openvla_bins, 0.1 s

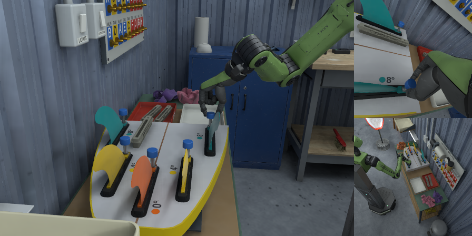R 103 -14 943, -2 93 36, -82 -22 53, 10, tips 14 29 125, 16 64 126, 7 44 70, -10 42 62. Base. Camera 485, 1 -93 -36

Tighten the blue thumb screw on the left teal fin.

128 128 128 128 128 128 33 127 121 129 127 134 129 128 128 128 128 128 128 128 128 128
